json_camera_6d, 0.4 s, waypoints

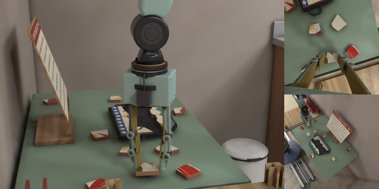R 21 171 1094, 1 95 30, 96 7 -26, 56. Base. Camera 539, -1 -95 -30
{"arm": {"position": [0.021, 0.171, 1.094], "rotation": [0.270, -0.296, 0.916, 0.963, 0.071, -0.260], "gripper": 0.056}, "base": [0.000, 0.000, 0.000]}

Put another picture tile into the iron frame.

{"arm": {"position": [0.025, 0.121, 1.142], "rotation": [0.467, -0.274, 0.840, 0.884, 0.132, -0.448], "gripper": 0.053}, "base": [0.000, 0.000, 0.000]}
